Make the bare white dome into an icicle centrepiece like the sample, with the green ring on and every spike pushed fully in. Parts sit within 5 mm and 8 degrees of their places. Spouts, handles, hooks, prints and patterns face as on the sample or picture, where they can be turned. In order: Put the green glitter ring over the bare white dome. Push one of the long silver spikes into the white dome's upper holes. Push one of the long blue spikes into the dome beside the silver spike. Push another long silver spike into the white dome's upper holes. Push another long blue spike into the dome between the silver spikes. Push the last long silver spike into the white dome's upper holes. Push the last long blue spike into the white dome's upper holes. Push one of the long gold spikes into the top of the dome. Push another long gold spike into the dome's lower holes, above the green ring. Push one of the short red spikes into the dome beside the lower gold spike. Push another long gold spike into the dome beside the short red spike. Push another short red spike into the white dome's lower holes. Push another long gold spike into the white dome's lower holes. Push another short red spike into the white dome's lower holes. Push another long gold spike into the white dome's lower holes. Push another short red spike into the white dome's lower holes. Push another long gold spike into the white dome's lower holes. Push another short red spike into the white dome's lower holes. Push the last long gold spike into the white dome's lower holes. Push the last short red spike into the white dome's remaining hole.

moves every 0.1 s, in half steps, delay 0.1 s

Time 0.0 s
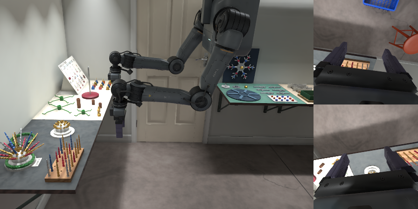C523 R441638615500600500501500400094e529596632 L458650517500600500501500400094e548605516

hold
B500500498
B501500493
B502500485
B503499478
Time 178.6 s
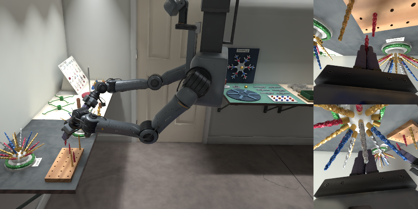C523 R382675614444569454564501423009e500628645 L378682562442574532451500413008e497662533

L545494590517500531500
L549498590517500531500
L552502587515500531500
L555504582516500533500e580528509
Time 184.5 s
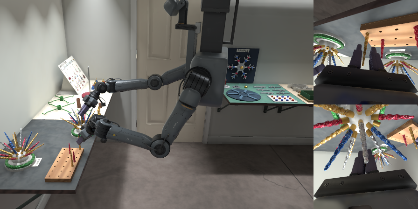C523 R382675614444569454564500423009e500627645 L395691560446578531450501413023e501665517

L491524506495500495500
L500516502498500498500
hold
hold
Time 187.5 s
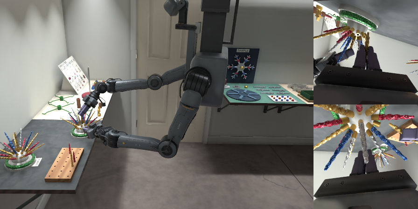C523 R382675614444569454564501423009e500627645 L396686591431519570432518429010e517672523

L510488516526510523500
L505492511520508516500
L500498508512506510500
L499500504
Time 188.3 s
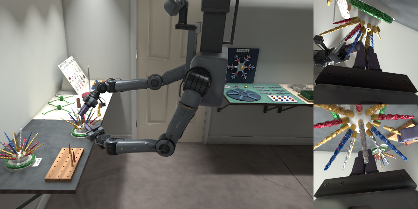C523 R382675614444569454564500423009e500627645 L397684596436496577424519438010e513671524

L496510509
R506506499 L496510509
R506508499 L500508508
R508510498 L500510508
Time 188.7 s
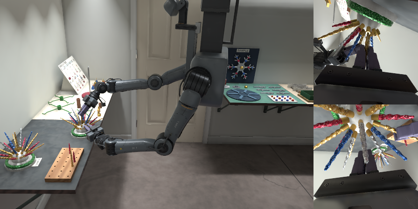C523 R382675614444569454564500423009e500627645 L396685598436495577424519438010e512670526

R510516500501500496500 L499514513
R510520500 L496520519
R512520497 L498518519
R514520497 L502516516497502497500
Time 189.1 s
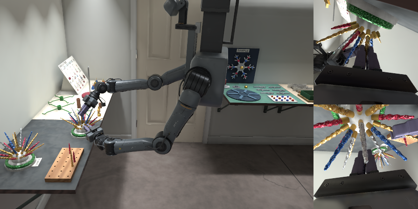C523 R382675614444569454564501423009e500628645 L394687600436495576424519438010e510669527

R514520497499498496500
L504512509
hold
L504512509497500497500
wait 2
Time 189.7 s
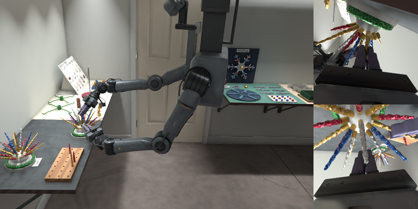C523 R382675614444569454564501423009e501628645 L394687600436495577424519438010e509669527

hold
Le493498487
Le489496468
Le485492460
Le483490461
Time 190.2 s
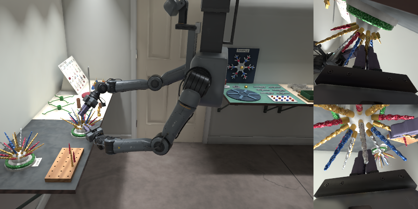C523 R382675614444569454564501423009e501629645 L394687600436495577424519438010e508668521

Le482488463
Le478486464
Le476482466
Le475480471
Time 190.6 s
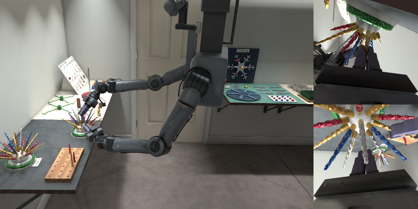C523 R382675614444569454564501423009e501629645 L394687600436495577424519438010e504666513

Le474478473
Le470478476
Le469476480
Le469476482
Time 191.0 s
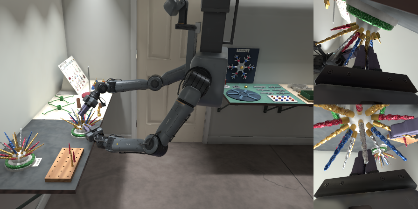C523 R382675614444569454564501423009e501629645 L394687600436495577424519438010e499661507

R510516498 L504508507
R506508499499500496500 L502504502500500498500
R506506499 L504502501500496500500e500496498
L507502503498492500500
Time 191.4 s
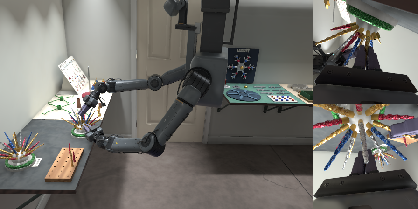C523 R382675614444569454564501423009e500628645 L394687600435495576425519437010e496659505

L512502508498484500500
L519504510498474502500
L521504514497470503500
L520504516497468503500
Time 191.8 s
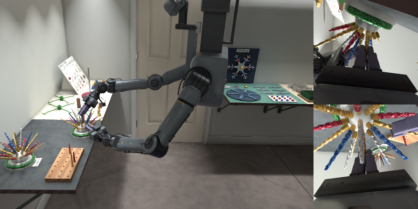C523 R383675614445569454564500424009e500627645 L397687601423496564437517424010e502663508

L516504517497466503500
L514504517498464502500
L515504519498464502500
L513504520498464502500
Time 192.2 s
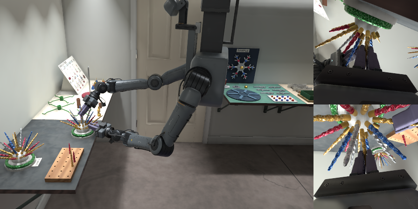C523 R383675614445569454564500424009e500627645 L400687605409495542458516411010e510669520

L511504520498464500500
L509504523498464500500
L507504523500464500500
L507504521500466500500
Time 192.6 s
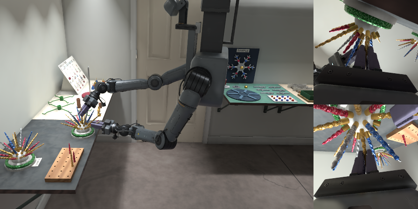C523 R383675614445569454564500423009e500627645 L402687609402495517482516403010e514670540

L506504517498474500500
L503504512498482500500
R504510499 L500506502502494498500
R508514498 L497508495505506497500
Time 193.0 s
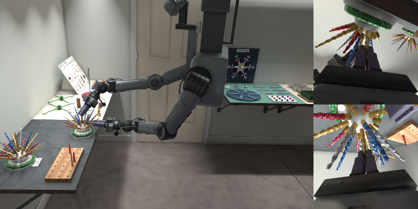C523 R383675614445569454564500424009e500627645 L403687612400495504495517401010e515667553

R508516498501500496500 L497510495505510497500
L497510495502506498513
R506512499499500496500 L500506498
R504508499500500498500 L502504498500500498500
